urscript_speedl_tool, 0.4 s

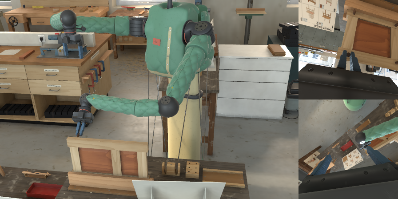R -451 556 1743, 0 100 0, 82 0 -57, 110. L -423 935 1505, -14 59 -79, 98 1 -17, 11. Base. Camera 1231, -2 44 90, 100 4 0

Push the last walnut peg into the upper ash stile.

speedl(in_tool([0.001, 0.002, -0.001, 0.00, 0.00, 0.00]), a=5) # right
rq_move(0) # right
speedl(in_tool([-0.010, -0.019, -0.001, 0.00, -0.05, 0.01]), a=5) # left
rq_move(254) # left
set_base([0.000, 0.000, 0.000])
